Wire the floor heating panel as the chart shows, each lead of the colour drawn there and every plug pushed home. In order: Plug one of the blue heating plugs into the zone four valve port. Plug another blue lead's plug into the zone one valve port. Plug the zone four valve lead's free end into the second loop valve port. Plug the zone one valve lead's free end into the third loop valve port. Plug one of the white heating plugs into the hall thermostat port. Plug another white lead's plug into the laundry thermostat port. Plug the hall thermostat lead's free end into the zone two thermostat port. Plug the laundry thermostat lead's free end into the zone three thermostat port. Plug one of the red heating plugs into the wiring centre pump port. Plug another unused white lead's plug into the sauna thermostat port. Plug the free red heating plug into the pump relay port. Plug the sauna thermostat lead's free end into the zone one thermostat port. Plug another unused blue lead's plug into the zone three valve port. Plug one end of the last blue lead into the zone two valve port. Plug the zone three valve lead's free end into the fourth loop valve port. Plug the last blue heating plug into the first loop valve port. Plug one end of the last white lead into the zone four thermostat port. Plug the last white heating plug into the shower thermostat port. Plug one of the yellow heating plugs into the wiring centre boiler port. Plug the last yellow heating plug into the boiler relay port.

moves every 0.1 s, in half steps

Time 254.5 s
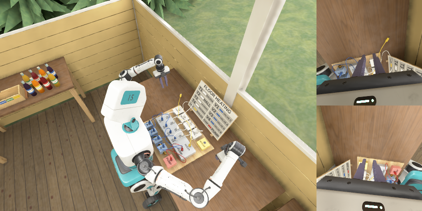C553 R572787356489597522412501453027e529743290 L491792516513599492592491538027e413753514

L552558495550528495500
L560566493559532497500
L562566492562534500500
L564566494561532505500
L564568494562530509500
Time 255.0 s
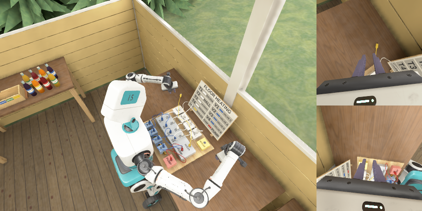C553 R572787356489597522412501453027e529743290 L508810514516589542598482500027e425758512

L563566494563530511500
L554556494555526513500
L545548497547518513500
L533534500533512508500
L520520499520508505500
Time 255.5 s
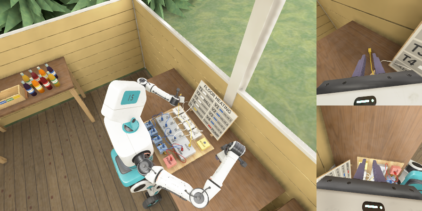C553 R572787356489597522412501453027e529743290 L520823513519566573597499476027e444766503

L508508500
L502502499502500499500
hold
L500500500500500500500
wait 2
L501508512
